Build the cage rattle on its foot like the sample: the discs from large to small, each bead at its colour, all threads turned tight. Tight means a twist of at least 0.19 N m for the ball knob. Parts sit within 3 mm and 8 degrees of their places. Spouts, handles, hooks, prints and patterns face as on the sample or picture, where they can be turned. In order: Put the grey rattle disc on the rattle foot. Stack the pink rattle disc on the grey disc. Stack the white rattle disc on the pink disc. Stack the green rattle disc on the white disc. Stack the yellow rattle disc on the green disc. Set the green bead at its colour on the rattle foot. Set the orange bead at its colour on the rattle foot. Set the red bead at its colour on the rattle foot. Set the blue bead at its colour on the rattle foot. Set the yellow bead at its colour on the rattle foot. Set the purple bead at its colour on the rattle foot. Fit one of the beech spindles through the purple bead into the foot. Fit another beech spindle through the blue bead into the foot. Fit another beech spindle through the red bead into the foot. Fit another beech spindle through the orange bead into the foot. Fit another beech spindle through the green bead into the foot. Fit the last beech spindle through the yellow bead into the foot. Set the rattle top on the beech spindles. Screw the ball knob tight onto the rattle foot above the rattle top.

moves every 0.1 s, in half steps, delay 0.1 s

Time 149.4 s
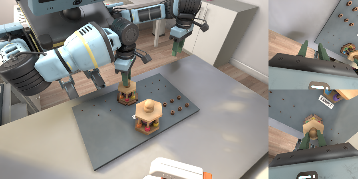C545 R490605366500600500463500407026e424564330 L549593404500600500431500428035e553566476

R501500498500606500500e498482503
R500500500500606500500
R500500500498606499500
R501500498500604500500
R501500498500606500500
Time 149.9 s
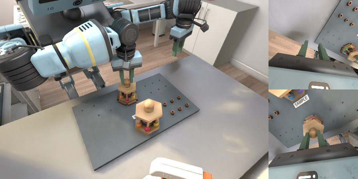C545 R490605366500600500402500481026e423560330 L549593404500600500431500428035e553566476

R498500499500606500500
R498500499498604499500e497476505
R498500499500606500500
R500500500500606500500
R500500500500606500500
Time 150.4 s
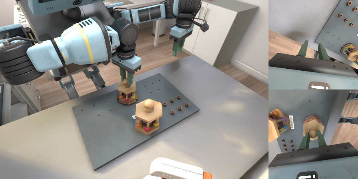C545 R490605366500600500431500572026e422556331 L549593404500600500431500428035e553566476

R500500500500604500500
R500500500500604500500
R500500500500606500500e496474510
R500500500498606499500
R500500500498606499500
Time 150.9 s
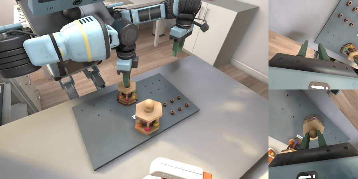C545 R490605366500600501524499597026e421551332 L549593404500600500431500428035e553566476

R500500500500606500500
R500500500500604500500
R500500500500606500500
R500500500500604500500e497468517
R500500500500606500500
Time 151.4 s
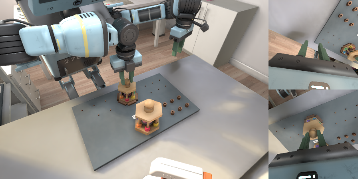C545 R490605366500600500591500542026e420545335 L549593404500600500431500428035e553566476

R500500500500606500500
R500500500500604500500
R500500500500572500500
R500500500498532499500
hold
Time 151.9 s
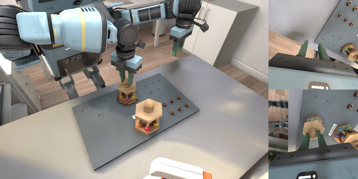C545 R490605366500600501584501446026e419538339 L549593404500600500431500428035e553566476

hold
R501500498500498500510
R501500498500498500509
hold
hold
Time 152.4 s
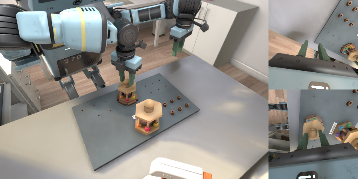C545 R490605366500600500583501444035e419538339 L549593404500600500431500428035e553566476

hold
R500500500500468500500
R500500500500424500500
R500500500500400500500
R500500500500396500500
R500500500499394502500
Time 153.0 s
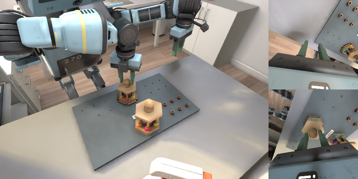C545 R490605366500600500597500478035e419541337 L549593404500600500431500428035e553566476

R500502500499394502500
R499502502500394500500e504520490
R500500500500394500500
R500500500500394500500
R500502500502394501500
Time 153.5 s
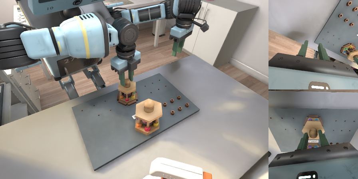C545 R490605366500600500564500577035e420548333 L549593404500600500431500428035e553566476

R500500500500394500500
R500500500500394500500
R500500500500394500500e502512497
R500500500500394500500
R500500500500394500500
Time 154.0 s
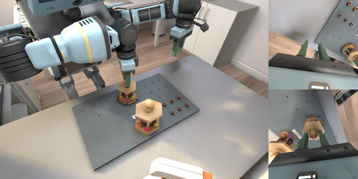C545 R490605366500600500479500598035e421554331 L549593404500600500431500428035e553566476

R500500500499396502500
R500500500499394502500
R499502502502392501500
R500500500502394501500
R500500500500394500500
